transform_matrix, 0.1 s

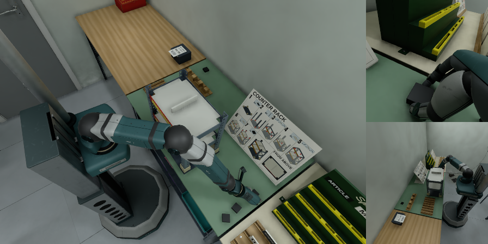R 602 -465 834, 52 11 -85, 20 -98 0, 20, tips 16 23 124, 16 70 126, 7 44 67. Base. Camera 164 -531 1908, 25 48 -84, 88 -47 0
matrix: 0.832 0.201 0.517 0.602 0.171 -0.980 0.105 -0.465 0.527 0.001 -0.850 0.834; gripper: 0.020; thumb: 0.016 0.023 0.124; index: 0.016 0.070 0.126; middle: 0.007 0.044 0.067
base: 0.000 0.000 0.000

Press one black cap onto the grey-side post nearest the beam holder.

matrix: 0.867 0.355 0.349 0.603 0.331 -0.935 0.128 -0.464 0.372 0.005 -0.928 0.833; gripper: 0.004; thumb: 0.015 0.026 0.124; index: 0.016 0.066 0.125; middle: 0.007 0.044 0.068
